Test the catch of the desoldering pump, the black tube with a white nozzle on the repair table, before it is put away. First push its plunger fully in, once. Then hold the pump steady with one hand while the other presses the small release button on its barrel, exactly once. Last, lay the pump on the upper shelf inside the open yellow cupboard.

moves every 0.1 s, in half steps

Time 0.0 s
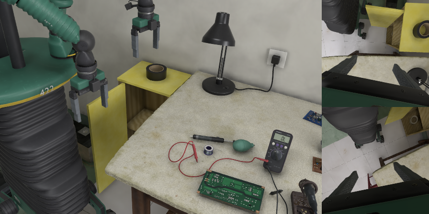C534 R440670494500600500567500575110e377554489 L486648574500600500567500574110e416544571

R498498500 L498496500
hold
Re501502486
Re500504478
hold
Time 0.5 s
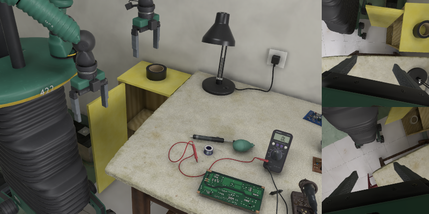C534 R440670494500600500567500575110e378555486 L486648574500600500567500574110e416544571

R496496500
hold
hold
hold
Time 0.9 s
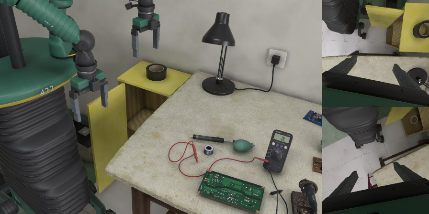C534 R440670494500600500567500575110e377555486 L486647574500600500567500574110e416544571

L496498500
hold
B501499506
B504496517
B507493528
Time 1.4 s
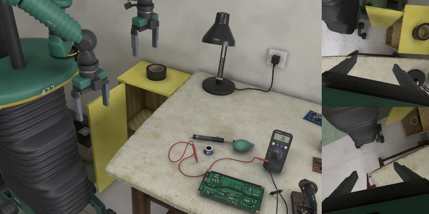C534 R441670496500600500564500577110e379555485 L485648577500600500564500577110e415544572

B509490538
B512488548
B514487558
B516485565
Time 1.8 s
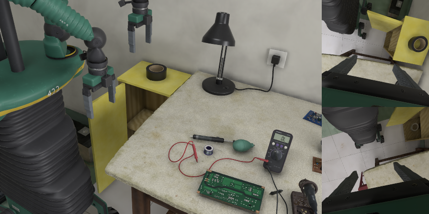C534 R449670501500600500551500586110e388555482 L479647588500600500551500586110e411544572

B517484570
B518483574
R498498499 B519483576
B519482576
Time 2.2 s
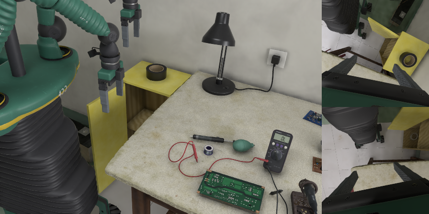C534 R457670511500600500533500594110e403555479 L469648602500600500533500594110e405544573

B518483575
B517483571
B516485566
B515486559
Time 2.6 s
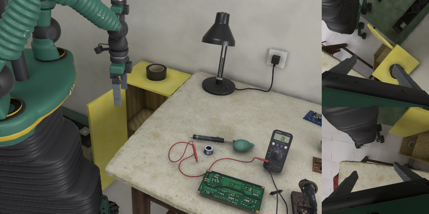C534 R464670524500600500509500600110e417555480 L453648615500600500509500600110e399544572

B513488550
B510490541
B507493531
B504496519
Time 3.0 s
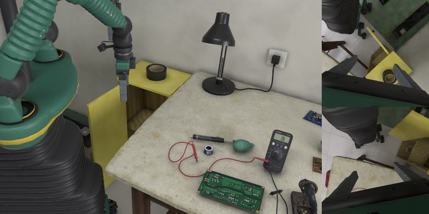C534 R466670530500600500498500600110e426555482 L445648620500600500498500600110e396544571

B502498508
hold
hold
hold
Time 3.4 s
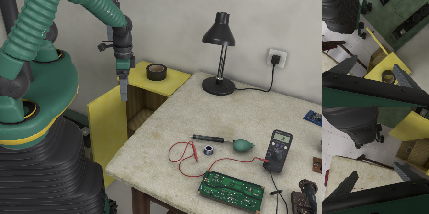C534 R466670531500600500497500600110e427555482 L445648620500600500497500600110e396544570

R501488486500498500495 L509498486500500497500
R506478471500496500482 L522500473500502494494
R512464450500492500500 L540500452501502492500
R516452433500490500485 L554502434498504489494
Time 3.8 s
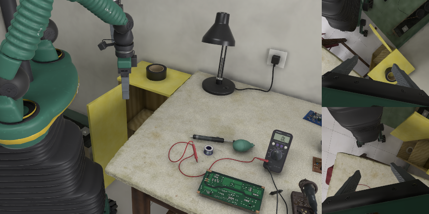C534 R468665524500600500493500600085e424553478 L451648614504600500498500600099e395543569

R519444419500488500500 L566504423498504486500
R520440413500488500485 L572506418500504484495
R521438412500488500500 L573506417498504483500
R522438414500488500484 L573506417498506483495
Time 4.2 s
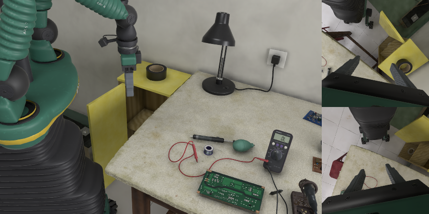C534 R473653506501600501484499599056e416547469 L467650597515599499501501600089e396543567

R522438414498488501500 L575506418498506483500
R522438414498486501484 L575506418498504483495
R522438414498486501500 L575504418498504483500
R521438412498488501484 L573504417498504483495
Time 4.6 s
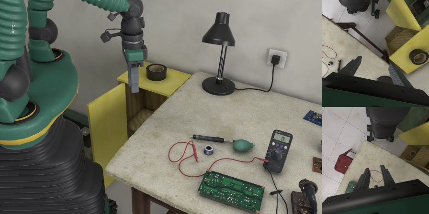C534 R478642490500600501475499597033e409545465 L481652582524597498505501600084e400544566

R521438412497488500500 L573504417498504483500
R522440414499488498489 L575504418498506483495
R522442419500488500500 L575506418498506483500
R519446428498488501495 L575506418497504481495
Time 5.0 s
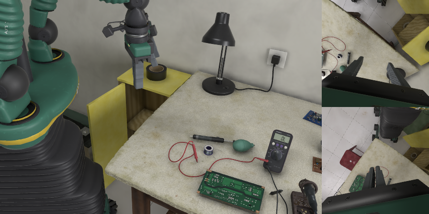C534 R483629473501600501467499594005e406544462 L497654565534594496508501600074e408546566

R514460443498492501500 L576506417497504481500
R507474462498496501500 L575504418498506483495
R503486482 L575504418498506483500
L575504418498504483495
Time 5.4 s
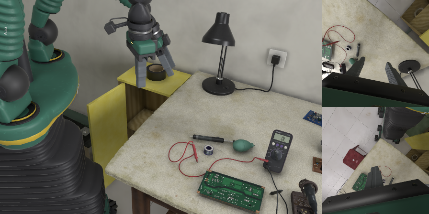C534 R485623464500600500463500593000e408545461 L515656546546589493512501599059e419549562

L573504420498504483500
L573504420498504483495
L574504421498504483500
L574504421500506482496
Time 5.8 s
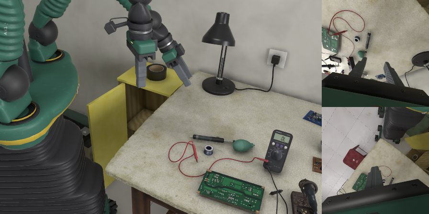C534 R485623464500600500463500593000e408545461 L531657529555583491515501599050e429556553

L570502425500506482500
L562502432498504483500
R497496500 L549500449499502487500
L532500469499502490500
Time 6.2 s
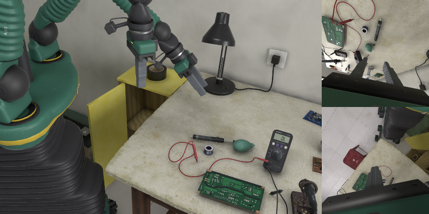C534 R485623464500600500463500593000e407545461 L542658516561578489518500598050e436563544

L515498487
hold
hold
hold
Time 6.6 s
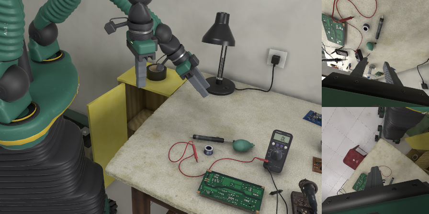C534 R485623464500600500463500593000e407545461 L544659515563576488519500598050e437564542

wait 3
R495496504 L498494504
R495494504 L497492505
hold
hold
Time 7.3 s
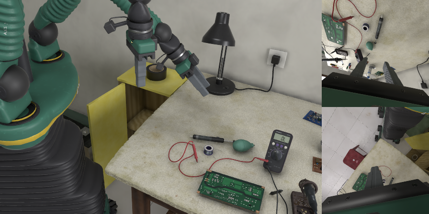C534 R485623464500600500463500593000e407545461 L544658515563576488519500598050e437564543

R498498501 L498498501
hold
R498500501 L498500501
R497506503e502510499 L498506501e503512500
R497518503e502522499 L497518500e503524500
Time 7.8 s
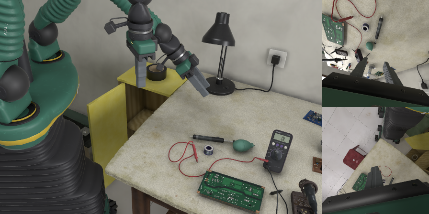C534 R485623464500600500463500593000e407545461 L544659515563576488519500598050e437565542

R498530501e502536499 L497532500e501536502
R500542500e502542499 L498542501e503544500
R497552500e503544500 L498552501e506550498
R497548500e502542499 L498546501e504548499
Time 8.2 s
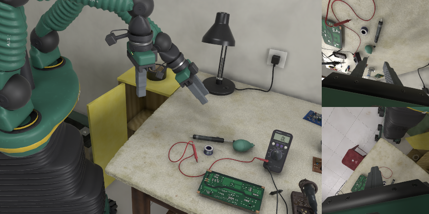C534 R485633464500600500463500593000e408553461 L544668515563576488519500598050e438573542

R497540503e502542499 L497540503e503544500
R497536503e502542499 L497536503e501542502
R497538503e500542500 L497538503e503544500
R497540500e502542499 L498538501e503544500
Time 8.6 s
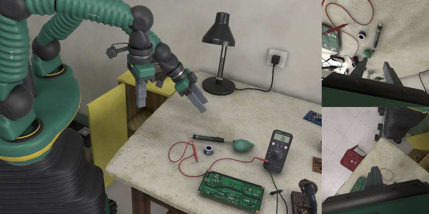C534 R485641464500600500463500593000e408562461 L544676515563576488519500598050e438582542

R498536501e502542499 L497536500e503544500
R498536501e502542499 L497536500e501544502
R498540501e501542502 L498540501e503544500
R497540500e501542502 L498540501e503544500
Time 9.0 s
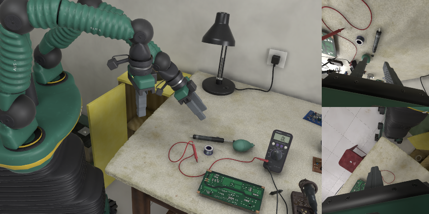C534 R485650464500600500463500593000e408571461 L544685515563576488519500598050e438591542

R498538501e502542499 L498538501e503544500
R498536501e502542499 L498536501e500542500
R498536501e502542499 L498536501e501542502
R497534503e500542500 L497532500e500542503
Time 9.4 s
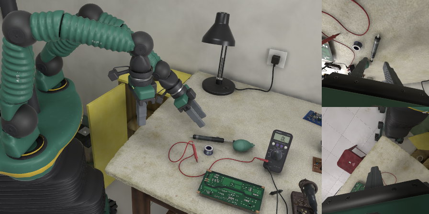C534 R485660464500600500463500593000e408580461 L544695515563576488519500598050e438600542

R497524503e500540500 L498524501e498538504
R497512500e500526500 L498512501e500524503
hold
R498498501
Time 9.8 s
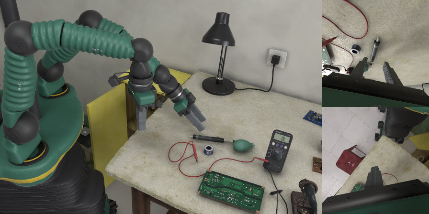C534 R485663464500600500463500593000e407585461 L544699515563576488519500598050e437605543

hold
hold
hold
L503504497
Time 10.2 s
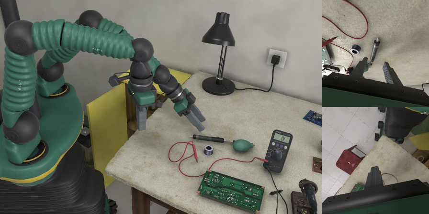C534 R485663464500600500463500593000e407585461 L544699515563576488519500598050e437605543

L510512494500500500497
L522526489
L529536485
L526538487500500500500
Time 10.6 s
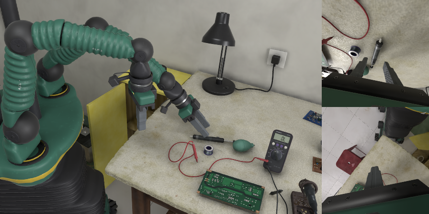C534 R485663464500600500463500593000e407585461 L548704513563577488519500598050e442610541

L517536493
L510530496
L504522499
L502510499
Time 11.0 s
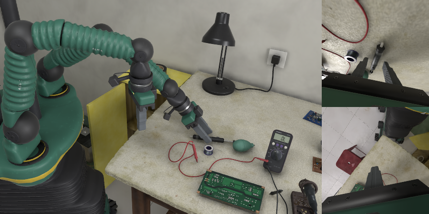C534 R485663464500600500463500593000e407585461 L551712511563577488519500598047e446616539

hold
hold
hold
L498498501
L498502501
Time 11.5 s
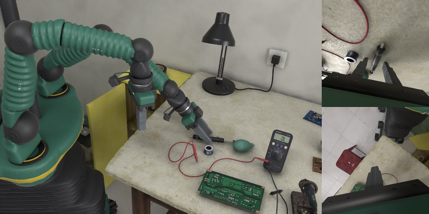C534 R485663464500600500463500593000e407585461 L552712511563577488519500598047e446616538

L498506501
L498506501
L498506501
L498506501
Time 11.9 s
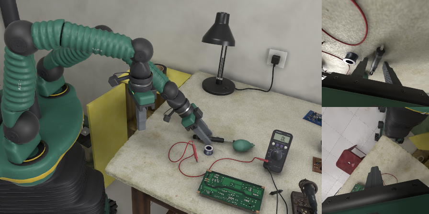C534 R485663464500600500463500593000e407585461 L552713511563577488519500598047e446617538

L497510503
L498498501
hold
hold
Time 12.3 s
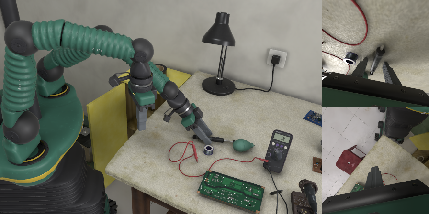C534 R485663464500600500463500593000e407585461 L552713511563577488519500598047e446617538

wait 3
L498498504500500500460
L498498504500500500460
L498498504500500500460
L498498501500500500468
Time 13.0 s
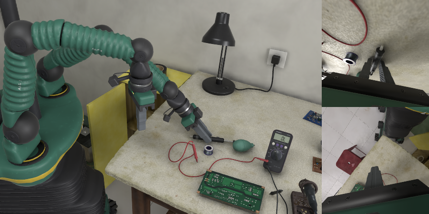C534 R485663464500600500463500593000e407585461 L551713511563577488519500598024e447617539

hold
hold
R500498503 L500490500
R507498505 L500476500
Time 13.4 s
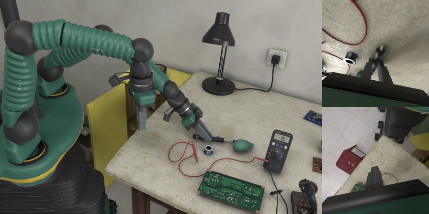C534 R485664464500600500463500593000e408585461 L551713512563577488519500598018e446617539

R515498508500498500500 L498454501
R523500514500496500500 L498430501
R533502519500494500500 L494410502500502500500
R544504523499494498500 L484400503500506500500
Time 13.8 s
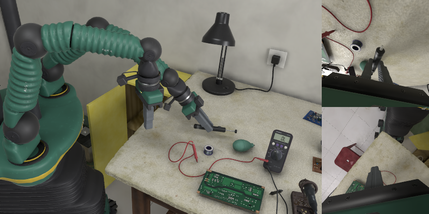C534 R492664467499600500460500592000e413587460 L551698512563577487520500598018e443610542

R552506526499494498500 L467404505500514500500
R558506529502492499500 L444418509498524501500
R558506529502492499500 L427438511498532501500
R558506529500492497500 L418456513498536501500
